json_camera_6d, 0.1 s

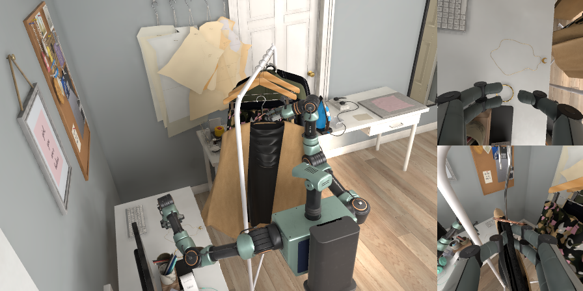R 248 -142 1746, -79 23 57, 39 -53 75, 0, tips 0 -7 144, 12 8 147, -12 3 144. L -249 440 1921, 7 65 76, 94 -30 17, 22, tips 0 20 129, 12 -19 131, -12 -19 131. Camera 1545, -10 -84 -53
{"right": {"position": [0.248, -0.142, 1.746], "rotation": [-0.473, -0.815, -0.335, 0.385, -0.533, 0.753], "gripper": 0.000, "thumb": [0.000, -0.007, 0.144], "index": [0.012, 0.008, 0.147], "middle": [-0.012, 0.003, 0.144]}, "left": {"position": [-0.249, 0.440, 1.921], "rotation": [-0.341, -0.696, 0.633, 0.937, -0.304, 0.171], "gripper": 0.022, "thumb": [0.000, 0.020, 0.129], "index": [0.012, -0.019, 0.131], "middle": [-0.012, -0.019, 0.131]}}

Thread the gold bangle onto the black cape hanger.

{"right": {"position": [0.249, -0.143, 1.744], "rotation": [-0.472, -0.817, -0.331, 0.388, -0.530, 0.754], "gripper": 0.000, "thumb": [0.000, 0.011, 0.133], "index": [0.012, -0.008, 0.139], "middle": [-0.012, -0.016, 0.132]}, "left": {"position": [-0.253, 0.491, 1.920], "rotation": [-0.379, -0.613, 0.694, 0.923, -0.301, 0.238], "gripper": 0.022, "thumb": [0.000, 0.020, 0.129], "index": [0.012, -0.018, 0.131], "middle": [-0.012, -0.018, 0.131]}}
